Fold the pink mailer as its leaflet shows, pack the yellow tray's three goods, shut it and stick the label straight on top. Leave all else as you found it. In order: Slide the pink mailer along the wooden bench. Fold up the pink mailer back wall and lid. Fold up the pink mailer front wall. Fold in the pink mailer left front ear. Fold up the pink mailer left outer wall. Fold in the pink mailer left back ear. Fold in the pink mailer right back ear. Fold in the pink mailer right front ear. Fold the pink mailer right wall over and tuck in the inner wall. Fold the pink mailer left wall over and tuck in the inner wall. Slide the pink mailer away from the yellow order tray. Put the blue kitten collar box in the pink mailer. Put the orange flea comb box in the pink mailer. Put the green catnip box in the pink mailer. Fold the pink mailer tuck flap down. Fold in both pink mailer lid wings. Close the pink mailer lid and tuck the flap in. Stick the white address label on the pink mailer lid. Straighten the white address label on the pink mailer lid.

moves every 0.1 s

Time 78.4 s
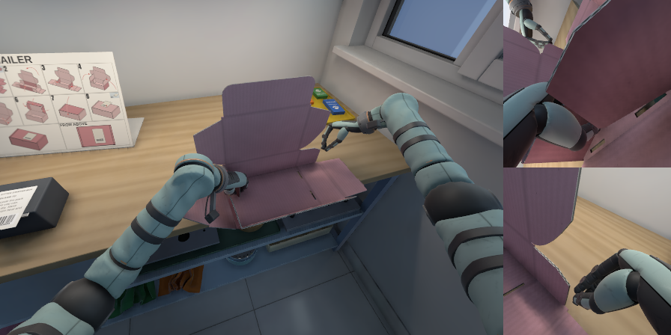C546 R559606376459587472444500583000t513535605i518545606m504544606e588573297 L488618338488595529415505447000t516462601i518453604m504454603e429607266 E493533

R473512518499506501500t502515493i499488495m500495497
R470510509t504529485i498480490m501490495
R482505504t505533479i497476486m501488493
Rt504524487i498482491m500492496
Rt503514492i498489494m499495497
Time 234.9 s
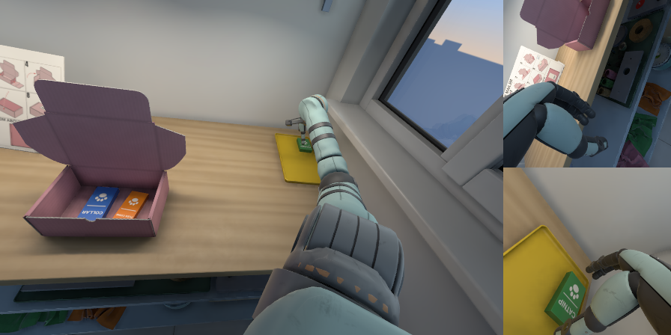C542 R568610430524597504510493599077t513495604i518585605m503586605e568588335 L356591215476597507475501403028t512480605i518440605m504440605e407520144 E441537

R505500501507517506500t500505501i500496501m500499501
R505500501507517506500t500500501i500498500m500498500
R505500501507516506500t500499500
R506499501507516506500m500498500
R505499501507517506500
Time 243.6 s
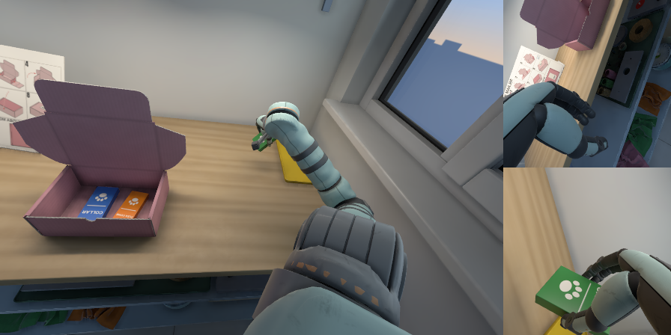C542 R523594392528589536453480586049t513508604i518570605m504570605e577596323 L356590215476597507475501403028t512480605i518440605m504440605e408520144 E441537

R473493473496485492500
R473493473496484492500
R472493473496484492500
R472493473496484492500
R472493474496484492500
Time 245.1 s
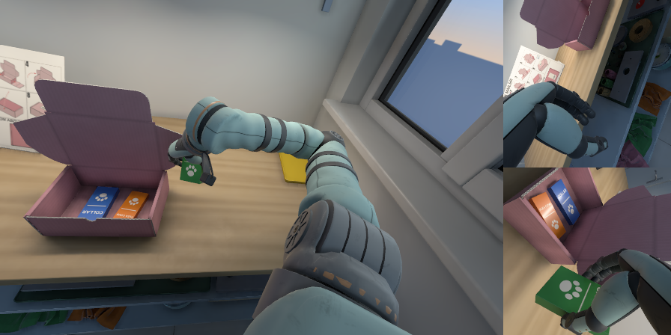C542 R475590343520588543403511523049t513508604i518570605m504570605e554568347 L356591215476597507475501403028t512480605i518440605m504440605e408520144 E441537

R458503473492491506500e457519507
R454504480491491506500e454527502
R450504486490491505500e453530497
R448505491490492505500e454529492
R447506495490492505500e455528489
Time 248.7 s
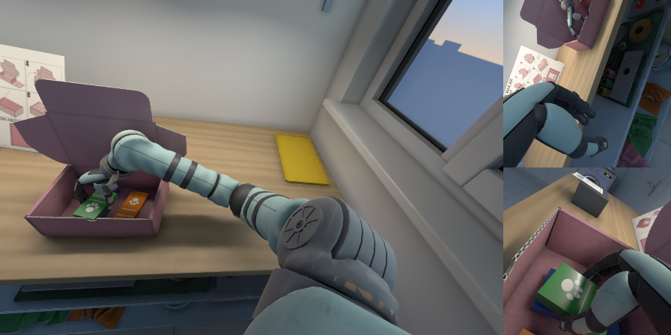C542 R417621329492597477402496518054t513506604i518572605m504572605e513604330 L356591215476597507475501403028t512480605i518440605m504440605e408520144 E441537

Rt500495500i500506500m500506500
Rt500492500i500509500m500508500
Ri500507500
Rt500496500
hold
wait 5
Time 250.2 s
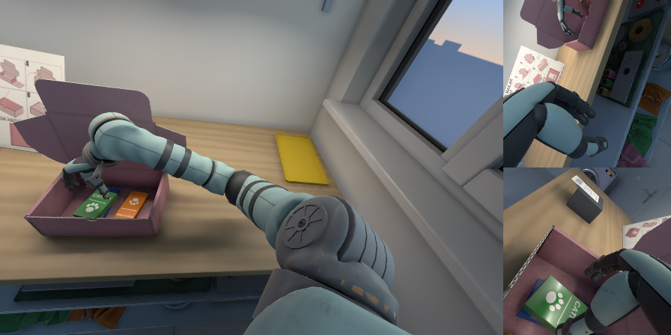C542 R417607329496600497402496517070t513498604i518580605m504580605e509597335 L356591215476597507475501403028t512480605i518440605m504440605e408520144 E441537

R503462490510501498500e484482506
R506470483502501500500
R510480475493501502500
R512489468486502504500t500503500i500497500m500497500
R513493466483503505500t500509500i500491500m500491500
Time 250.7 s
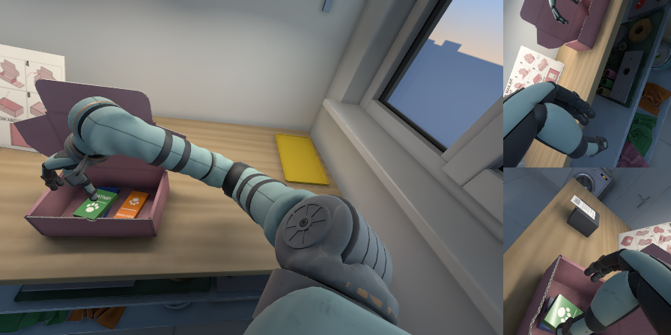C542 R421595316492599490402495521068t513499604i518579605m504579605e506592337 L356591215476597507475501403028t512480605i518440605m504440605e408520144 E441537

R513493466483503505500t500512500i500488500m500488500
R513493465483502505500t500512500i500488500m500488500
R513494466483502505500t500503500i500499500m500496500e506517490
R513494466483503505500t500505500i500497500m500499500e506519488
R513494465483503505500t500501500i500498500m500498500e506518487
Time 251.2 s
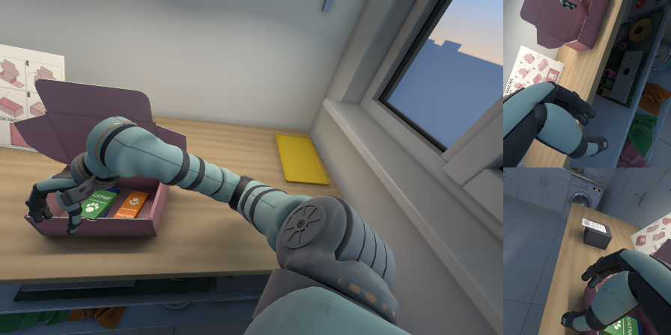C542 R427592298483591462404493528047t513510605i518569605m504568605e510600333 L356591215476597507475501403028t512480605i518440605m504440605e408520144 E441537

R513494466483502505500t500504500i500495500m500495500e506518486
R512494468484502504500t500504500i500496500e506519484
R508496480490501502500t500506500i500497500m500499500e503512489
R503498494497500501500t500501500i500499500m500499500
Rt500502500i500498500m500499500
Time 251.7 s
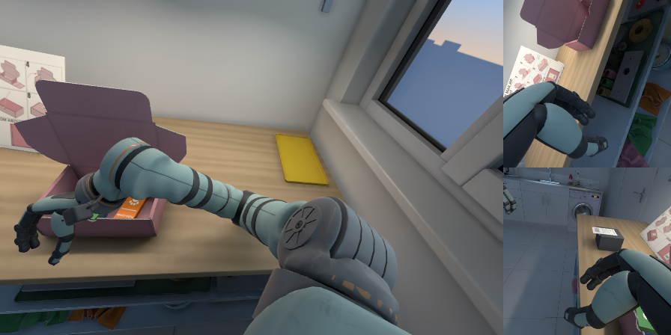C542 R431590285476580445405494532036t513515605i518564605m504564605e513607328 L356591215476597507475501403028t512480605i518440605m504440605e408520144 E441537

Rt499500500i500499500m500499500
Ri500501500
Ri500501500 L502498503501500501500
L502497510505501501500
L503495519509502502500
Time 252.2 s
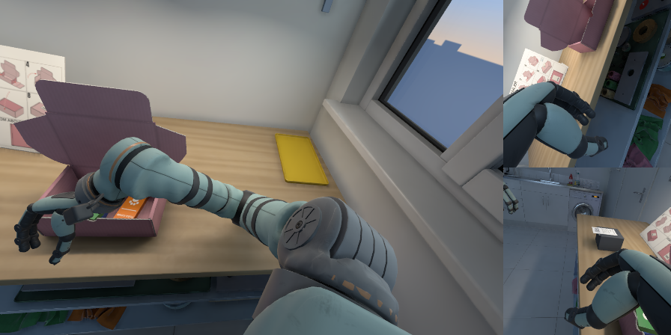C542 R431590285477580445405494532036t512515605i518564605m504563605e513607327 L356590217476596511475504403028t512480605i518440605m504440605e408521144 E441537

L503494528513501504500
L503492535517500505500
Rt501500500 L502489538520498506500
L499486539521495507500e492519503
L496485535521491506500e492522502
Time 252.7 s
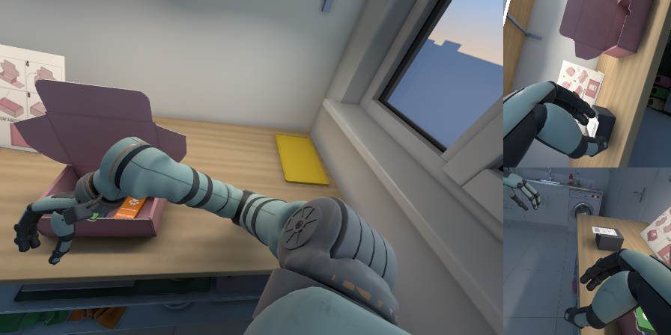C542 R431590285477580445405494532036t513515605i518564605m504563605e513607327 L355585239464584541476535409028t512480605i518440605m503440605e404528145 E441537

L494487528519486505500e492527498
L491492518515482503500e495530495
Re499501499 L490498506509480501500e497532494
L492507495503479497500e499534491
L497516485496480493500e502534488
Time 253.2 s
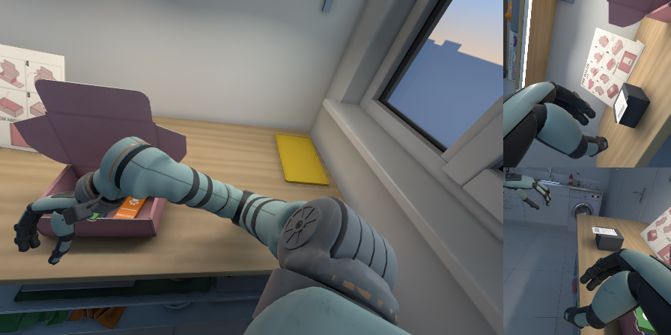C542 R431590285477580445405494532036t513515605i518564605m504563605e513607327 L350584244449576541504550413028t512480605i518440605m503440605e403543142 E441537

L506524477490485489500e504533488
L517528472485491485500e507531485
L528528468483498483500e510527483
L538525467483505483500e512525483
L544518467484511483500e513523484
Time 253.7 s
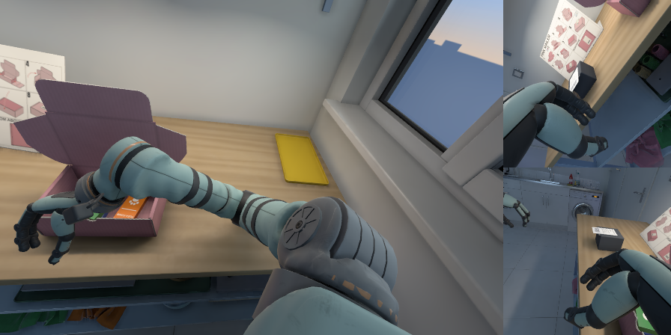C542 R431590285477580445405494532036t513515605i518564605m504563605e513607327 L364601226472596510523516404028t512480605i518440605m503440605e408559132 E441537

L547511467486517484500e514520484
L547504469489520486500e514517485
L544499471492521488500e513513487
L539496474495521490500e513511487
L532493478497519493500e511507489
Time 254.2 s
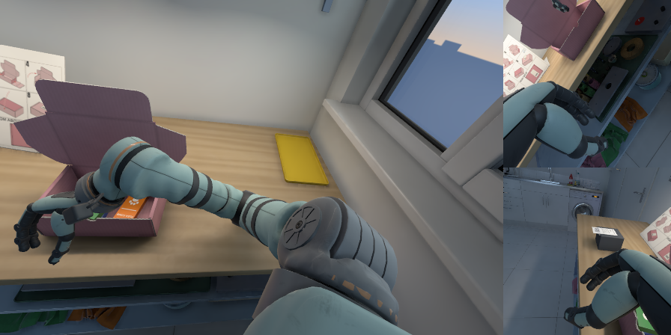C542 R431590285477580445405494532036t513515605i518564605m504563605e512607327 L388603210495600500486500401028t512480605i518440605m503440605e417567123 E441537

L526493482498516495500e508506493
L519494486499512496500e506505495
L512495492500507497500e503503498
L506497497500503498500
hold
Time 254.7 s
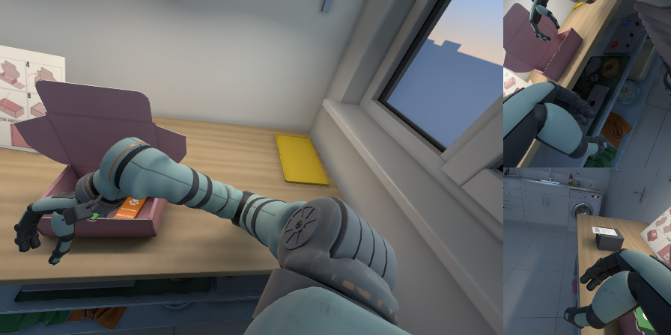C542 R431590285477580445405494532036t513515605i518564605m504563605e512607327 L396601204500600500470500404028t512480605i518440605m503440605e420568120 E441537

hold
hold
hold
R502497500e501496504 L502497500
R502492499e506480515 L502492500e499489500
R502484499500500501500e511461522 L502484500500500501500e500476499
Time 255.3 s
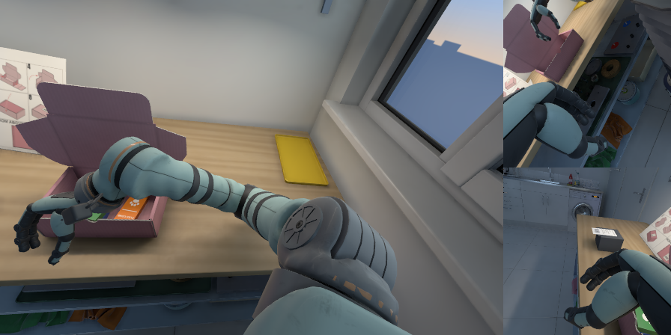C542 R431590285477580445405494532036t513515605i518564605m504563605e513604331 L395600205500600500471500404028t512480605i518440605m503440605e420567120 E441537

R502476500e513450521 L502476499e501470499
R503472500e511447517 L502472499e501469501
R502473500e509451512 L501473499e501472501
R501477500e508459507 L501477500e501476502
R500479501e507464504 L501479501e501479502
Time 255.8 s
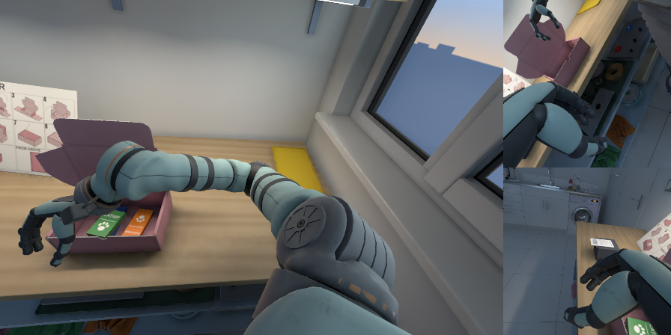C540 R424590288476580445405493531036t513515605i518564605m504563605e511592344 L389600208499600500471500404028t512480605i518440605m503440605e414565123 E441537

R500480501e506465503 L500480501e501480502
R501480501e506465503 L500480500e501480502
R501482501e506466503 L501482500e501481502
R501488500e506471501 L501488500500500500500e501485502
R501496500e504482501 Le500493502
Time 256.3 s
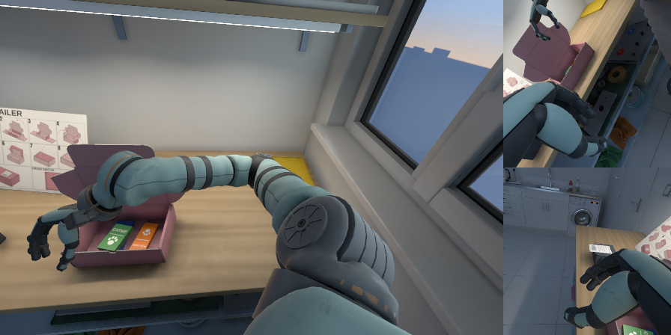C539 R418593292476580445405493531036t513515605i518564605m504563605e509585348 L383604211500600500471500404028t512480605i518440605m503440605e410566126 E441537

R500500500500500499500
R500500500 L501499500500500500500
hold
hold
B500500499
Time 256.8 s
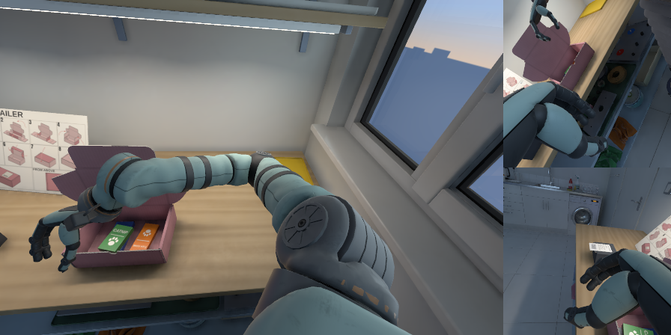C539 R419594291477580445405495531036t513515605i518564605m504563605e510583349 L384604211500600500471500404028t512480605i518440605m503440605e411565126 E441537

B501502494
L501498500 B503505486
B505508476
B508511467
B510514458
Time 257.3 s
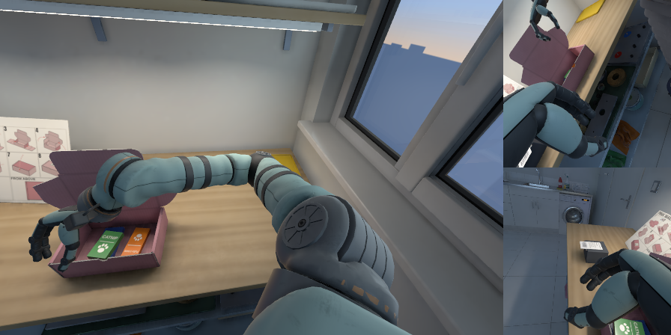C539 R418594292477580445405494531036t513515605i518564605m504563605e508583349 L383604211500600500471500404028t512480605i518440605m503440605e412565125 E441537

B511517450
B513519443
B514521436
B516523431
B517524427
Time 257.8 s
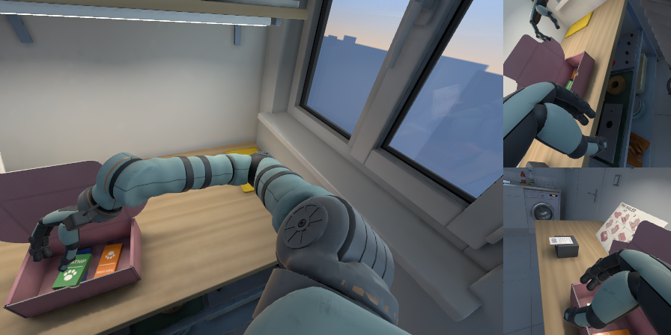C539 R418594292477580445405494531036t513515605i518564605m504563605e509583349 L383604211500600500471500404028t512480605i518440605m503440605e410565127 E441537

B518525424
B518526421
B518526421
B519525421
B518525423
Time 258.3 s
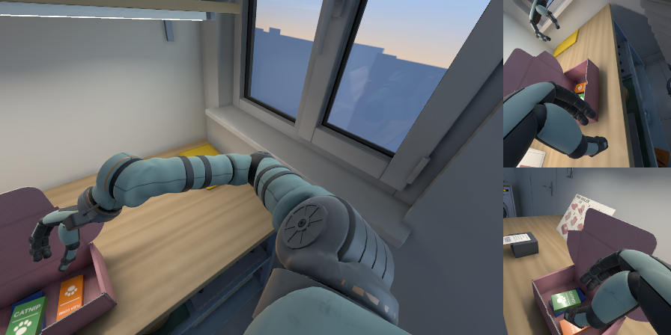C539 R418594292477580445405494531036t513515605i518564605m504563605e507583350 L383604211500600500471500404028t512480605i518440605m503440605e415565125 E441537

B517524426
B516523430
B515521435
B514519441
B512517448
